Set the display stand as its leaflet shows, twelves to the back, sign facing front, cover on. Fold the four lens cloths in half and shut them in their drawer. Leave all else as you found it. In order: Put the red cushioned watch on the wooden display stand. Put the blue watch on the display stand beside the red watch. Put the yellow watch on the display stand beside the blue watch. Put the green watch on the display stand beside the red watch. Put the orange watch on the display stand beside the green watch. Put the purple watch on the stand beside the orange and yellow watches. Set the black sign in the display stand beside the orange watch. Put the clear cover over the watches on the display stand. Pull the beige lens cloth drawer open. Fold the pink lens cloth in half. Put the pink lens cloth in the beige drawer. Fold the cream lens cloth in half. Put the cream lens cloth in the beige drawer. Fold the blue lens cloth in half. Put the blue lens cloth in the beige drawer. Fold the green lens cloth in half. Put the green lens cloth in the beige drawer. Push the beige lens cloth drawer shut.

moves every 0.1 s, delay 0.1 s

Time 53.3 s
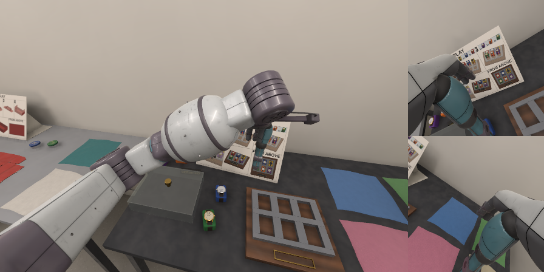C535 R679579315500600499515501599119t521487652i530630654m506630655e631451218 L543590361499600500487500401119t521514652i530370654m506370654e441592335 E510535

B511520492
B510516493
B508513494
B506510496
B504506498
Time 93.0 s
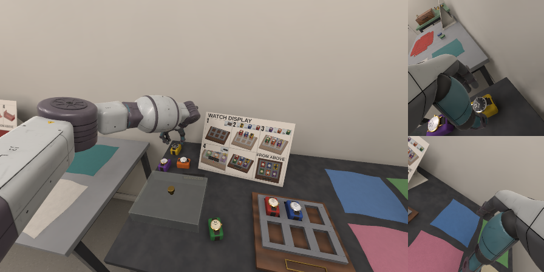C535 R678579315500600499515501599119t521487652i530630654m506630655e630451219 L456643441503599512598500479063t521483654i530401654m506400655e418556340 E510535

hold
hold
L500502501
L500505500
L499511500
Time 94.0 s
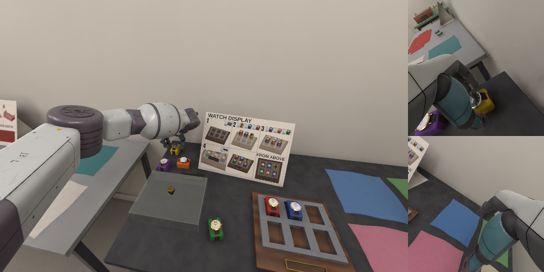C535 R678580315500600499515501599119t521487652i530630654m506630655e630451219 L456653442503599511598500479063t521483654i530401654m506400655e420561340 E510535

L499503500
hold
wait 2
Lt500496500i500503500m500504500
Lt500495500i500505500m500506500
Lt500495500i500505500m500506500
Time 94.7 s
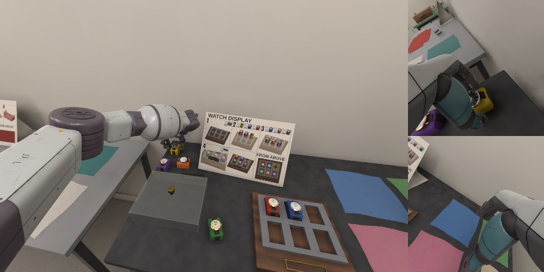C535 R678580315500600499515501599119t521487652i530630654m506630655e630451219 L456654442503599512598500479061t521483654i530401655m506401655e420562340 E510535

Lt500496500i500505500m500506500
Lt500496500i500505500m500506500
Lt500496500i500505500m500506500
Lt500495500i500505500m500506500
Lt500500499i500505500m500502499
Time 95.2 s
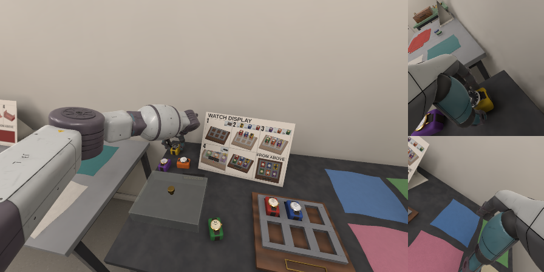C535 R678580315500600499515501599119t521487652i530630654m506630655e630451219 L456654442503599512598500479045t521476654i530410655m506411655e420562340 E510535

Li500501500m500500499
Lt500494499i500501500m500502499
Lt501488498i500503499m500504499
Lt501485498i500506499m500505499
Lt501487498i500507498
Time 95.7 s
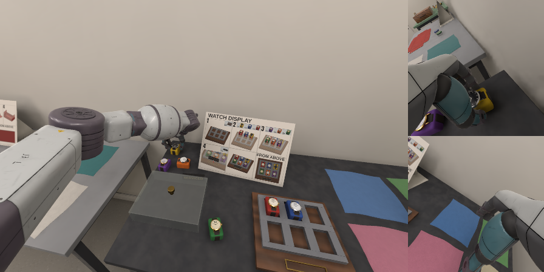C535 R678580315500600499515501599119t521487652i530630654m506630655e630451219 L456654442503599512598500479042t521475653i530412655m505412654e420562340 E510535

L500498500
L500495500m501506499e500494501
L500487500e498489501
L501476500
L500468500
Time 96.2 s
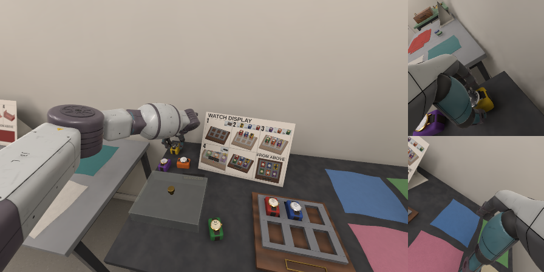C535 R678579315500600499515501599119t521487652i530630654m506630655e630451219 L456652442503599512598500479041t522474653i530412654m506413655e420560340 E510535

L500467499
L499469494500502500500
L499473486500506500500e478480495
L496478474499511500500e464479489
L495482462499516500500e454480484
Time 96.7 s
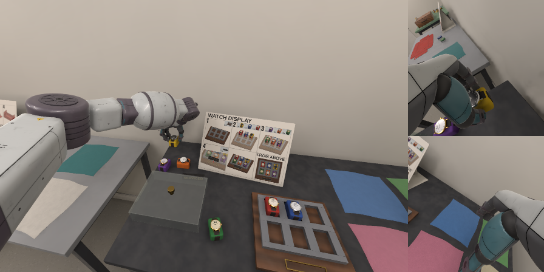C535 R678580315500600499515501599119t521487652i530630654m506630655e630452219 L456636439503599512597500475041t522474653i530412654m506413655e412552339 E510535

L494485454499519500500e448484479
L495486452500520500500e449486476
L496487453499520499500e452488474
L497488454499520499500e456489473
L505490458499520499500e465492477
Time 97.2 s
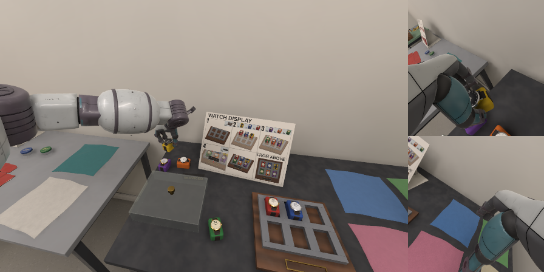C535 R678579315500600499515501599119t521487652i530630654m506630655e630451219 L455628417506599511584501446041t522474653i530412654m506413655e388543327 E510535

L518493464499520500500e478495485
L529498469498521500500e490497493
L536499473499521500500e497497498
L538499474499520500500e501498501
L539499474499520499500e505499503
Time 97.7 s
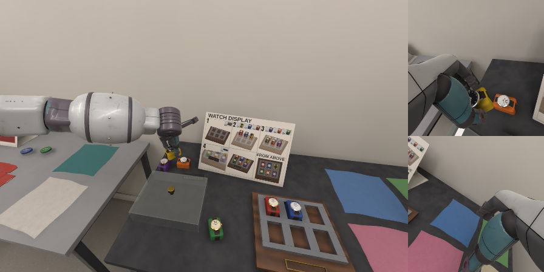C535 R678579315500600499515501599119t521487652i530630654m506630655e630451219 L465625399509599508559501419041t522474653i530412654m506413655e379540320 E510535

L538498475499520499500e505498503
L538499474500520499500e506498504
L538500474500520499500e508499505
L539500474500521499500e508499505
L539499475499521499500e510499506
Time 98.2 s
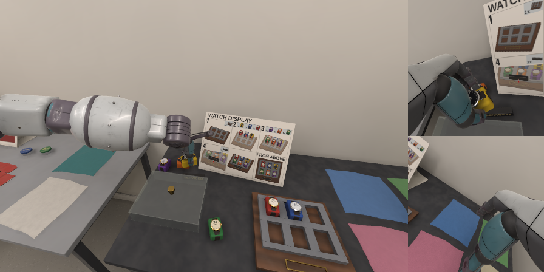C535 R678579315500600499515501599119t521487652i530630654m506630655e630451219 L486624386511599504527501404041t522474653i530412654m506413655e382539323 E510535

L538500474499520500500e511500507
L539499474500520499500e513499508
L539498475500520499500e514498508
L530500480499516499500e512499507
L515499490
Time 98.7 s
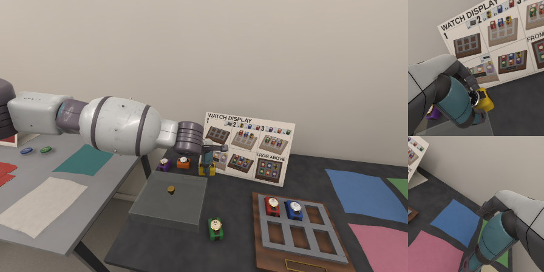C535 R678580315500600499515501599119t521487652i530630654m506630655e630451219 L506624374511599499490501400041t522474653i530412654m506413655e388538327 E510535

hold
L499499501500500499500
hold
L509500494500504500500
L524500484500512500500
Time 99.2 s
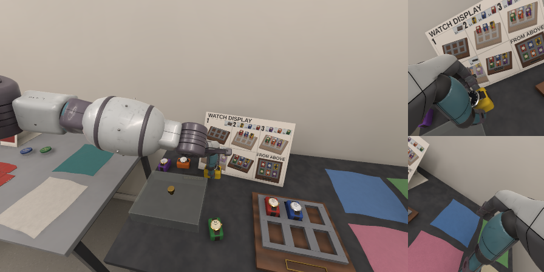C535 R678579315500600499515501599119t521487652i530630654m506630655e630451219 L510624371512599498483500401041t522474653i530412654m506413655e389538327 E510535

L536500477500518500500e519497510
L539499475500520500500e523495511
L540499475500520500500e524495511
L540499477500520500500e525496511
L541500481499520499500e530496512
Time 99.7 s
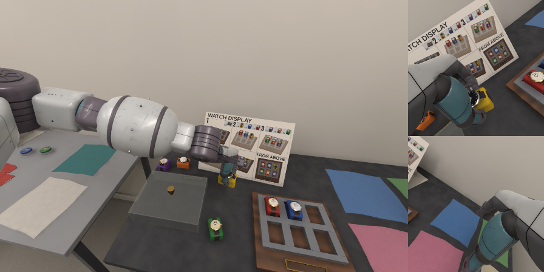C535 R678579315500600499515501599119t521487652i530630654m506630655e629451219 L527624361510599495456500410041t522474653i530412654m506413655e399537333 E510535

L543502486499521499500e533496512
L545503489500521499500e536496512
L546500491500520499500
L546503490500520500500
L546502491500520499500e543493509
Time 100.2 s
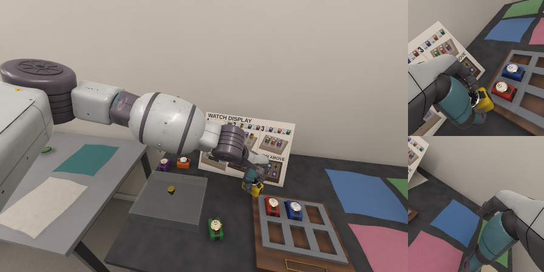C535 R678580315500600499515501599119t521487652i530630654m506630655e630451219 L550625354508599491426500432041t522474653i530412654m506413655e417534340 E510535

L546502490500520499500
L546502490500520499500
L546502490500520499500
L546502491500520499500
L546502490500520500500
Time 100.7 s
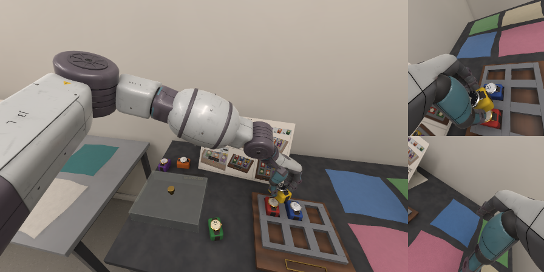C535 R678579315500600499515501599119t521487652i530630654m506630655e629451219 L574626349504599489407500463041t522474653i530412654m506413655e440532344 E510535

L546502490500519500500
L546502490500519499500e543530499
L546502490500520499500e544532497
L542504491500519499500e543531495
L534510491500515499500
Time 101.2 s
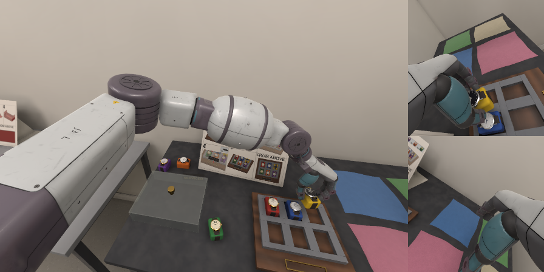C535 R678579315500600499515501599119t521487652i530630654m506630655e630451219 L598627345500599488400500499041t522474653i530412654m506413655e463545345 E510535

L523513496501509499500
L510520498501504499500
L502524500
L499525500500500500500e503514498
L500520500e503510498
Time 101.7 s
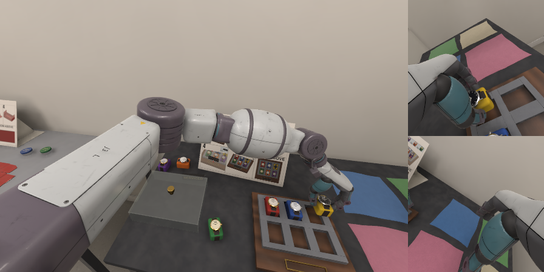C535 R678579315500600499515501599119t521487652i530630654m506630655e629451219 L608635343498599488401500514041t522474653i530412654m506413655e475557343 E510535

L500513500e502506499
L500507500
hold
hold
hold
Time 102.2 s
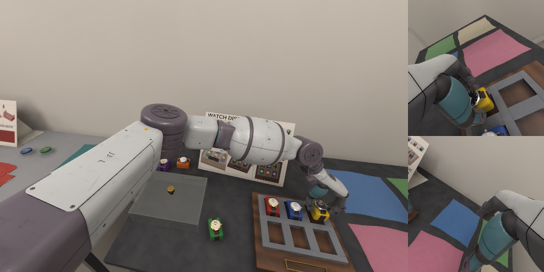C535 R678579315500600499515501599119t521487652i530630654m506630655e629451219 L608642343498599488401500514041t522474653i530412654m506413655e476561342 E510535

hold
L500501500
L500502500500501500500
L499504500500502500500
L499506500
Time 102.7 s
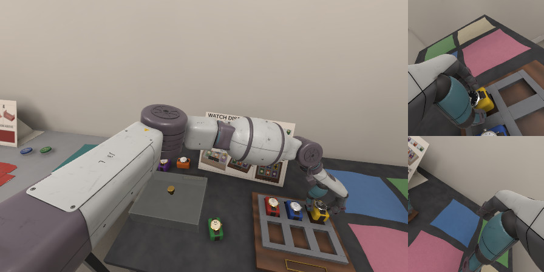C535 R678579315500600499515501599119t521487652i530630654m506630655e629451219 L608642343498599488401500515041t522474653i530412654m506413655e476561342 E510535

L499508500500501500500
L500509500
L500509500
L500509500
L500506500
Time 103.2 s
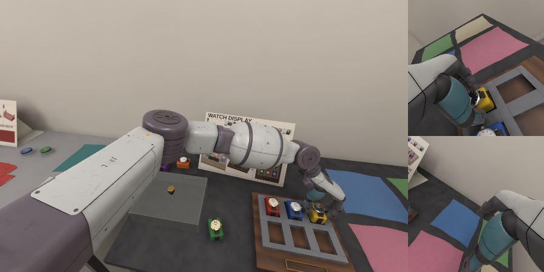C535 R678579315500600499515501599119t521487652i530630654m506630655e629451219 L608647343498599488401500516041t522474653i530412654m506413655e476565342 E510535

L500503500
hold
hold
Lt500494500i500503500m500503499
Lt499500500i500501500m500501500
L500500500t500501500i500499500m500499500
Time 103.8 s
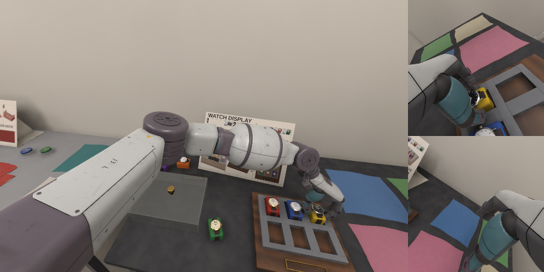C535 R678579315500600499515501599119t521487652i530630654m506630655e629451219 L608648343498599488401500516042t522474653i530412654m506413655e476566341 E510535

hold
Li500498500m500498500
Lt500500499m500498500
Lt500504500i500495500m500494500
Lt500505500i500495500m500492500
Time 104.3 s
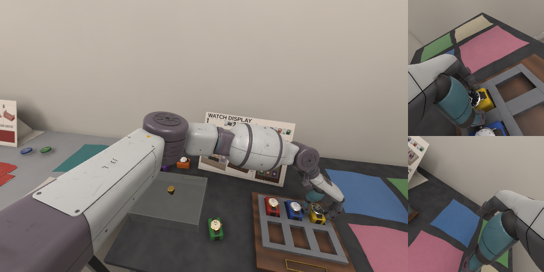C535 R678579315500600499515501599119t521487652i530630654m506630655e629451219 L608648343498599488401500516045t522476653i530410654m506411655e476566341 E510535

Lt500503500m500495499
Lt500501500
Lt500499500
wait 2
L500498500
L500494500
L500487500e499488502
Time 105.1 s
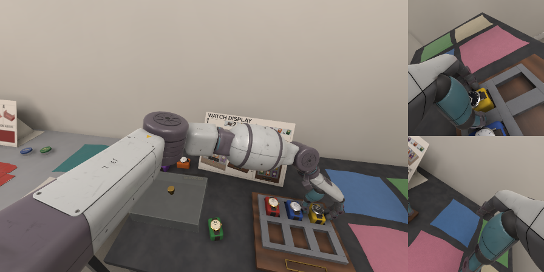C535 R678579315500600499515501599119t521487652i530630654m506630655e629451219 L608648343498599488401500516054t521479653i530405654m506404654e476566341 E510535

L500480500
L500476500
L497476499
L487480499501498500500
L476485498501497500500e474478507
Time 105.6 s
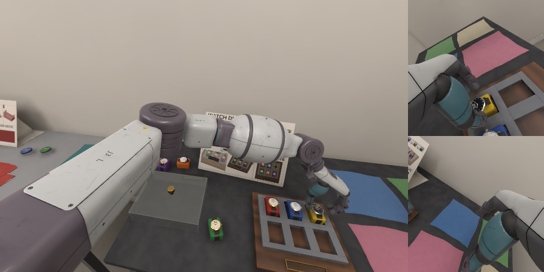C535 R678579315500600499515501599119t521487652i530630654m506630655e629451219 L608638343498599488401500516054t521479653i530405654m506404654e475559343 E510535

L462491496501495500500e462475508
L452495495502494500500e453474507
L447497494502493500500e450474505
L447497493502493500500e451474502
L447498493502493500500e452476500
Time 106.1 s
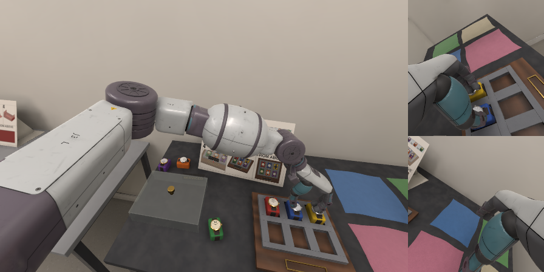C535 R678579315500600499515501599119t521487652i530630654m506630655e630451219 L588633340499600492400500507054t521479653i530405654m506404654e455546345 E510535

L448498493502493501500t500501500i500499500e453478497
L448498494502493501500e453482495
L448496495502493500500e451485493
L447498493502493501500
L448498493502494501500
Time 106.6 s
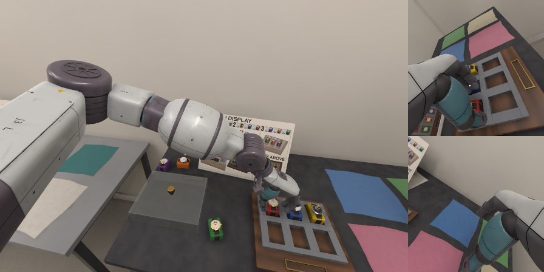C535 R678580315500600499515501599119t521487652i530630654m506630655e629452219 L561632336501600497400500494055t521480653i530404654m506404654e429536343 E510535

L449498494502495501500
L448502493501496501500e449501483
L449505492e451500481
L450508491500499500500e452500479
L450511490
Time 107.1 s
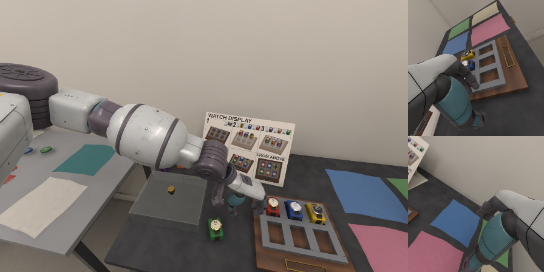C535 R679579315500600500515500599119t521487652i530630654m506630655e630452219 L534632332501600500401501485055t521480653i530404654m506404654e402536334 E510535

L453511492
L465514494
L479518496
L492515498
L498510500
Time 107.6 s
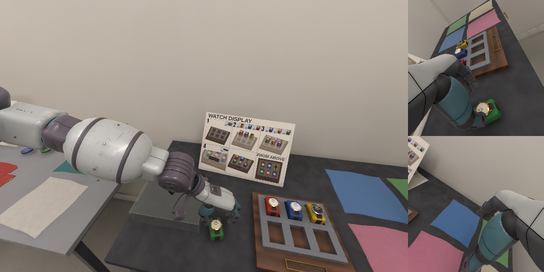C535 R679579315500600499515501599119t521487652i530630654m506630655e630452219 L514639327501600500401501485055t521480653i530404654m506404654e383540324 E510535

L501505501
hold
hold
hold
L500501500
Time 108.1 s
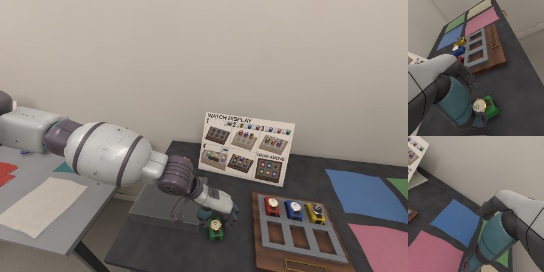C535 R678580315500600499515501599119t521487652i530630654m506630655e630452219 L513642327500600500401500485055t521480653i530404654m506404654e383542324 E510535

L501503500
L501509500e504503503
L501514500
L501517501
L501517502
